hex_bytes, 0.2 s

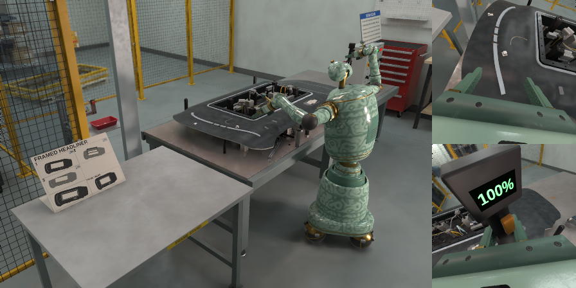R 1083 634 2911, -55 38 75, 81 0 59, 30. L 278 856 2182, -56 65 52, 67 -1 74, 91. Base. Camera 1872, 0 44 90, 100 0 0

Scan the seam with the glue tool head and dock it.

800800800800800800D0B8008008008008008002C17DD6D4800
